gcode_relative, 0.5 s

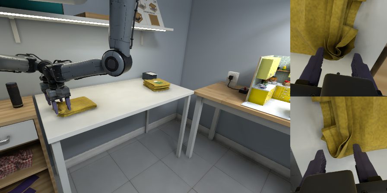R 262 62 44, 2 -4 -100, 50 -86 4, 52. L 383 131 44, 2 -4 -100, -51 86 -5, 52. Base. Camera -510 -177 417, 89 -26 -38, -26 -97 5

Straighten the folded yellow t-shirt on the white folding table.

T1 G91 G1 X-15.9 Y27.9 Z1.6
T2 G91 G1 X-16.7 Y28.0 Z1.9 A0.7 B0.2 C-0.1 S52.0
